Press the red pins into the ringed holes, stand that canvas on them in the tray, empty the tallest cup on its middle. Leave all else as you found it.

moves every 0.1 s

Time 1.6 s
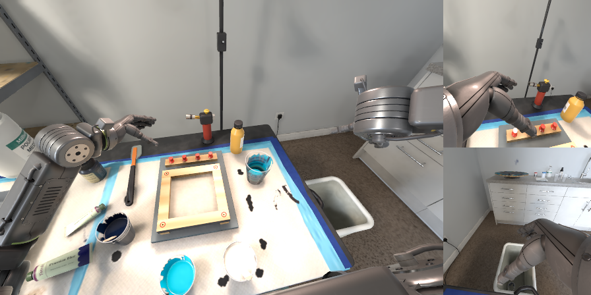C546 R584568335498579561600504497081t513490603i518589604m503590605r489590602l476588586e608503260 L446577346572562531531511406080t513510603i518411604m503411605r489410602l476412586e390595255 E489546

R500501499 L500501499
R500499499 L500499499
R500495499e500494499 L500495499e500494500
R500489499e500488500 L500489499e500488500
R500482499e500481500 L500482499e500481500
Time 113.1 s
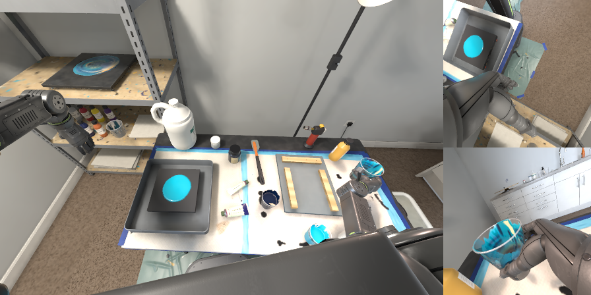C552 R656660340537545581591498459065t512497605i518578606m503572606r489572603l477573592e585615253 L357619350437573526435432534080t512510603i518414605m503410606r490410602l476414587e389553282 E490553

R502536500
R500528500499500501500
R500522501
R500515501
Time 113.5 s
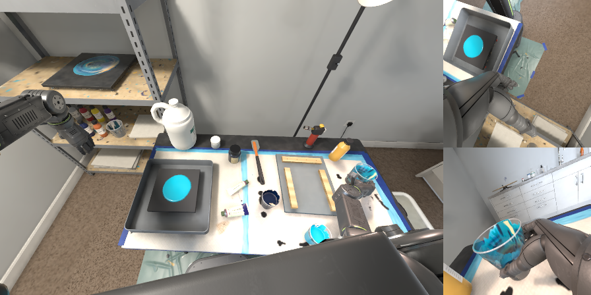C552 R656669340537546581591498459065t512497605i518578606m503572606r489572603l477573592e584615260 L357619350437573526435432534080t512510603i518414605m503410606r490410602l476414587e389553282 E490553

hold
R501505501
hold
hold
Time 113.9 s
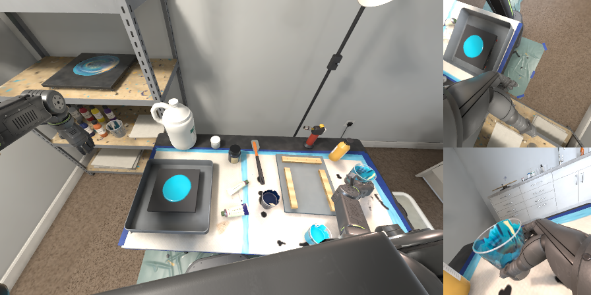C552 R656670340537546581591499459065t512497605i518578606m503572606r489572603l477573592e584615261 L357619350437573526435432534080t512510603i518414605m503410606r490410602l476414587e389553282 E490553

hold
hold
R502504502
hold
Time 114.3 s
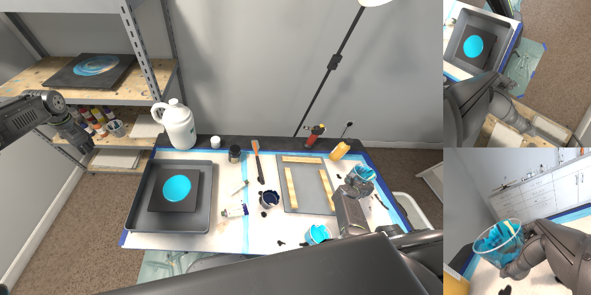C552 R656670340537546581591499459065t512497605i518578606m503572606r489572603l477573592e584615261 L357619350437573526435432534080t512510603i518414605m503410606r490410602l476414587e389553282 E490553

hold
hold
R501503501
hold
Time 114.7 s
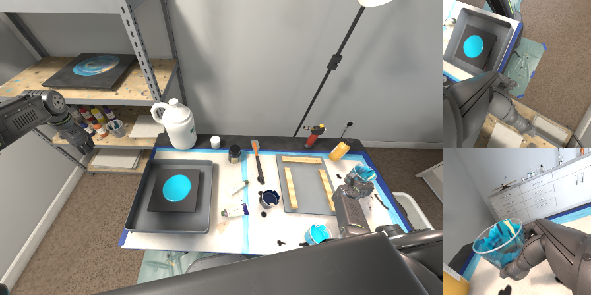C552 R656670340537546581591498459065t512497605i518578606m503572606r489572603l477573592e584615261 L357619350437573526435432534080t512510603i518414605m503410606r490410602l476414587e389553282 E490553

hold
Rt500503501m500497500
Rt500501500m500499500
Rt500499500i500501500m500501500r500501500l500501500
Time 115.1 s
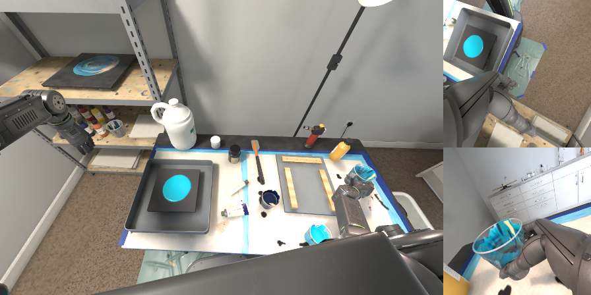C552 R656670340537546581591498459066t512496605i518578606m503572606r489572603l477573592e584615261 L357619350437573526435432534080t512510603i518414605m503410606r490410602l476414587e389553282 E490553

Rt500499500i500502500m500502500r500502500
Rt500498500i500503500m500502500r500503500l500502500
Rt500498500i500503500m500503500r500503500l500503499
Rt500496499i500506499m500510500r500511500l500509496
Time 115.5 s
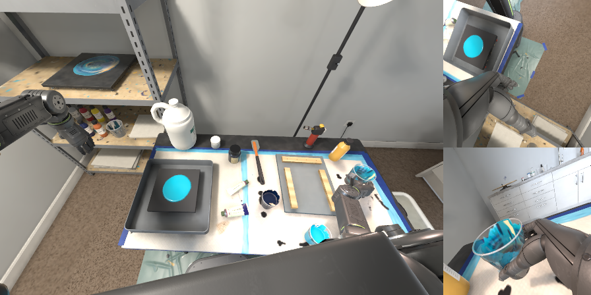C552 R656670340537546581591499459072t512494605i518582606m503575606r489575603l477576592e584615261 L357619350437573526435432534080t512510603i518414605m503410606r490410602l476414587e389553282 E490553

Rt500496499i500506499m500515500r500513500l500512494
Ri500505498m500512499
Rt500498499i500503499r500507499l500506497
Rl499505497
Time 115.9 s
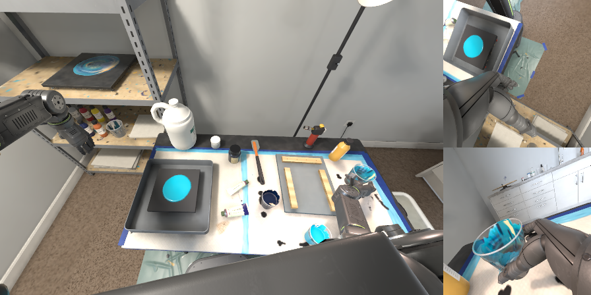C552 R656670340537546581591499459081t512491603i518587605m503589605r489589602l477585587e584615261 L357619350437573526435432534080t512510603i518414605m503410606r490410602l476414587e389553282 E490553

hold
hold
hold
hold
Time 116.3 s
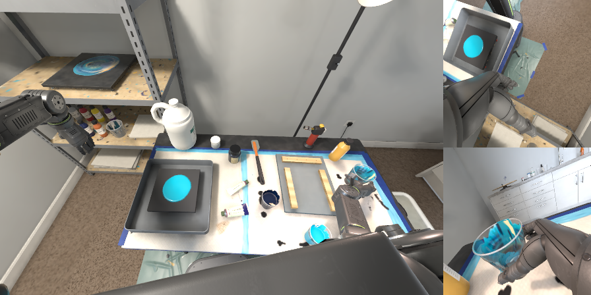C552 R656670340537546581591499459081t512490603i518589604m503589605r489590602l477586587e584615261 L357619350437573526435432534080t512510603i518414605m503410606r490410602l476414587e389553282 E490553

hold
R500502499
R496502491
R492501483
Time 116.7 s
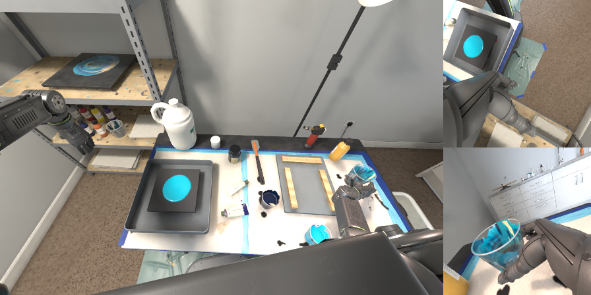C552 R655670338537546581591498459081t512490603i518589604m503589605r489590602l477586587e583615260 L357619350437573526435432534080t512510603i518414605m503410606r490410602l476414587e389553282 E490553

R488501475
R485499471
R485495469
R485486471
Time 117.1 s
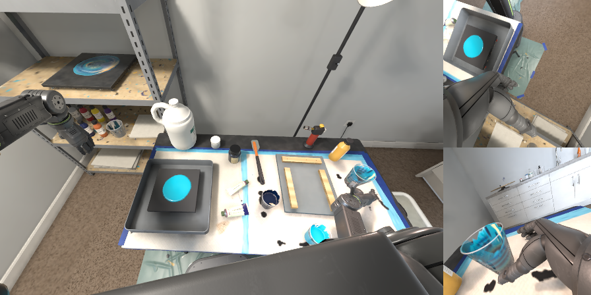C552 R650668328537546581591499459081t512490603i518589604m503589605r489590602l477586587e581618248 L357619350437573526435432534080t512510603i518414605m503410606r490410602l476414587e389553282 E490553

R487472475
R489460479e500492453
R491452481e505488455
R492453484
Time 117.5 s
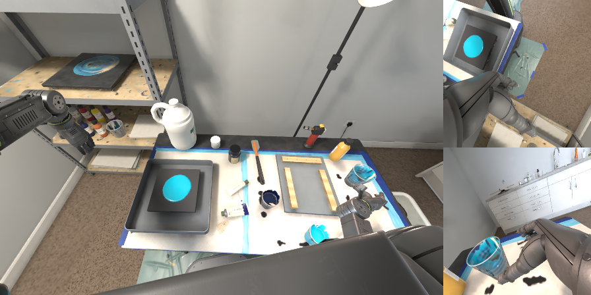C552 R646655321537546580591499459081t512490603i518589604m503589605r489590602l477586587e580616233 L357619350437573526435432534080t512510603i518414605m503410606r490410602l476414587e389553282 E490553

R494460488
R496472493
R498485497 L501501502
hold
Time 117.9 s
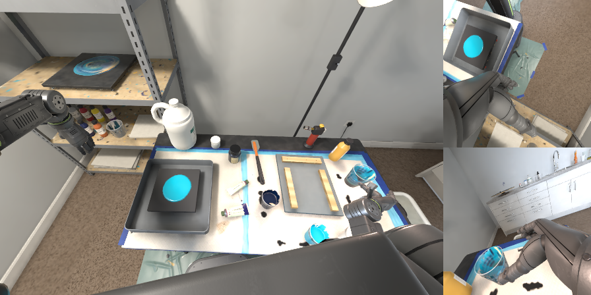C552 R645645318537546581591499459081t512490603i518589604m503589605r489590602l476587586e582613225 L357619350437573526435432534080t512510603i518414605m503410606r490410602l476414587e389553282 E490553

hold
hold
hold
hold
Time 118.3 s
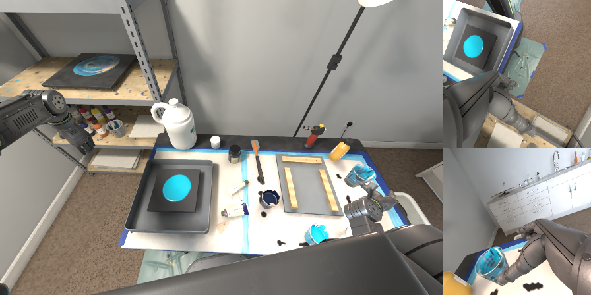C552 R645645318537546581591499459081t512490603i518589604m503589605r489590602l476587586e582613225 L357619350437573526435432534080t512510603i518414605m503410606r490410602l476414587e389553282 E490553

hold
R500502501
hold
hold
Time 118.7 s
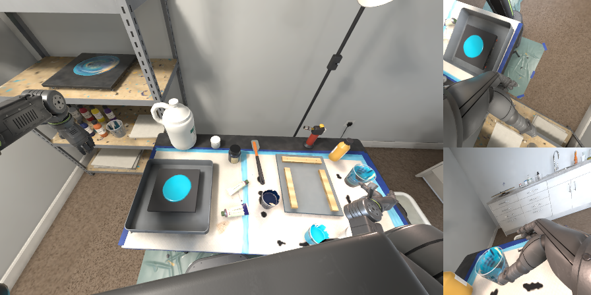C552 R644645318537546581591499459081t512490603i518589604m503589605r489590602l476587586e582613224 L357619350437573526435432534080t512510603i518414605m503410606r490410602l476414587e389553282 E490553

hold
hold
hold
hold
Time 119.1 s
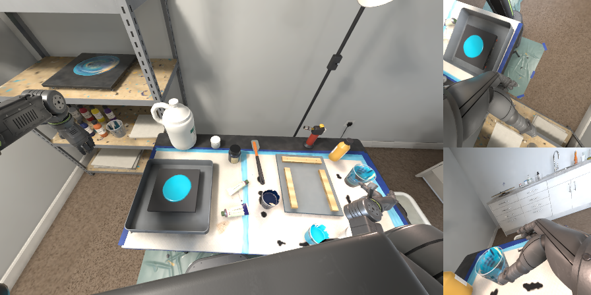C552 R644645318537546581591499459081t512490603i518589604m503589605r489590602l476587586e582613224 L357619350437573526435432534080t512510603i518414605m503410606r490410602l476414587e389553282 E490553

hold
hold
hold
hold
